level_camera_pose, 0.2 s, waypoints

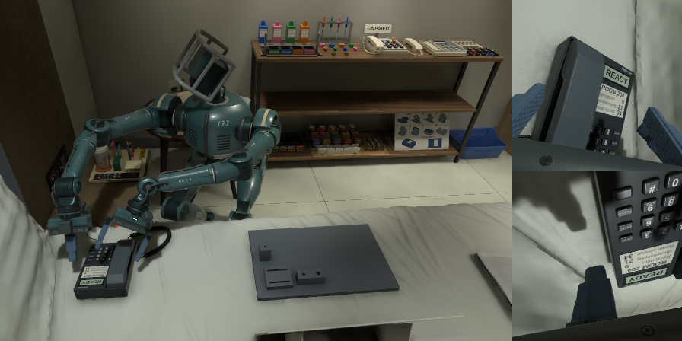R -513 896 766, 10 82 -56, 99 -4 11, 0. L -374 868 770, -36 69 -63, -84 -53 -9, 110. Base. Camera 1547, 2 59 81, 100 -4 0
R372724442510582444599496511000 L406717442464569437416447491110 B500500500

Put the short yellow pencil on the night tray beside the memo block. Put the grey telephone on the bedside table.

R372729442 L406722442464569437416447491110
